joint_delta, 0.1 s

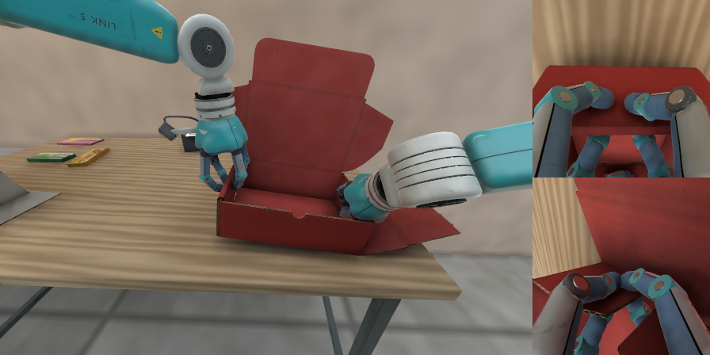R joints 58 48 -83 112 16 -71 -41, 506 -190 814, 69 -1 -72, -50 71 -49, 3, tips 0 -8 123, 8 0 123, 0 8 123, -8 0 122. L joints 86 29 -86 81 -91 71 112, 496 56 880, 5 -7 -100, 73 68 -1, 10, tips 0 13 119, 17 0 120, 0 -10 119, -11 0 120. Torso joints 446. Base. Head -2 28. Camera 168 -3 1066, 88 -3 -47, -3 -100 0

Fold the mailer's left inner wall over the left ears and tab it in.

R501497498498499494500497t500515490i478498485m500481488r521498485 L489497496497492487501490t500484490i469500477m500526479r527500478 B500500500
